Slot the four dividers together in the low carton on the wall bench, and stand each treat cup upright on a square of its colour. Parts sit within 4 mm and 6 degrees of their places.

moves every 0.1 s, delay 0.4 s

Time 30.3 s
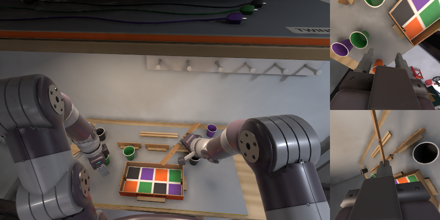C544 R521655356464571561564566462002e546553287 L435659331500600500552500414062e444541299

R489494489500486498500
R488495488500485498500
R487497488500483498500
R486498487500482497500
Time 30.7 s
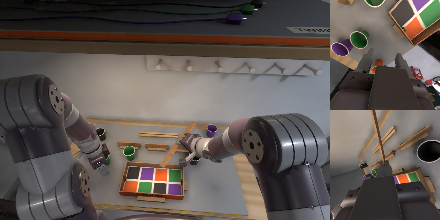C544 R517651354457569558569567471002e546551286 L435659331500600500551500414062e445541299

R486499486501481496500
R486499485501479495500
R486500485501478493500
R486502484501477492500
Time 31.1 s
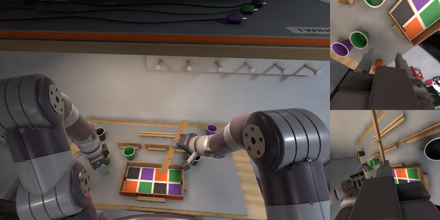C544 R512650349447571546576564488002e546549287 L435659331500600500552500414062e445541299

R486504484501476491500
R486504484502476490500
R487505484503475489500
R488506484503474489500
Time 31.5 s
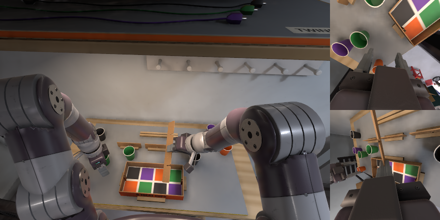C544 R506650344442576530581557513002e545547289 L435659331500600500552500414062e444541299

R489507484503474488500
R489508485504474487500
R490509486504474487500
R490510487505475487500
